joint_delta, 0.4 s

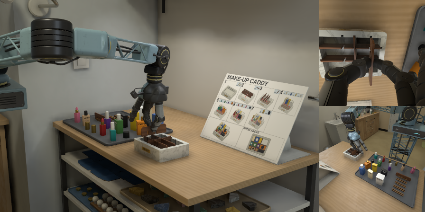R joints 81 79 82 109 -76 77 -70, 603 -288 102, -1 11 -99, -8 99 11, 0, tips 0 -12 176, 30 103 173, 0 10 177, -30 96 176. Torso joints 531. Camera -156 -1680 544, 48 85 -22, 87 -50 -1

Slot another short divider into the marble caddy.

R524528511488526484458500t500512495i500500500m500483492r500500500
